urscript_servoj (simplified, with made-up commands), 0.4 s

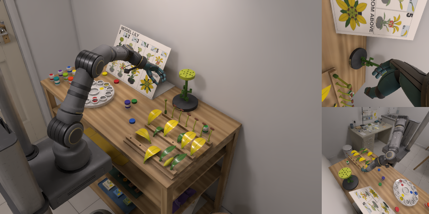R joints -12 35 13 82 -69 60 32, 594 46 191, -3 -76 -65, 99 8 -14, 36, tips 13 16 104, 18 64 105, 3 65 105. Torso joints 591. Base. Camera -242 -806 1022, 54 55 -64, 71 -70 0
servoj([-0.2143, 0.6160, 0.2215, 1.4328, -1.2007, 1.0416, 0.5644])
rq_move(141)
set_thumb([0.013, 0.016, 0.104])
set_index([0.018, 0.064, 0.105])
set_middle([0.003, 0.065, 0.105])
set_torso([0.591])
set_base([0.000, 0.000, 0.0000])

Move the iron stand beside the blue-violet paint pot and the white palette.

servoj([-0.3910, 0.8543, -0.0023, 1.3917, -1.8099, 0.9602, 0.8172])
rq_move(128)
set_thumb([0.013, 0.013, 0.105])
set_index([0.018, 0.066, 0.106])
set_middle([0.003, 0.066, 0.105])
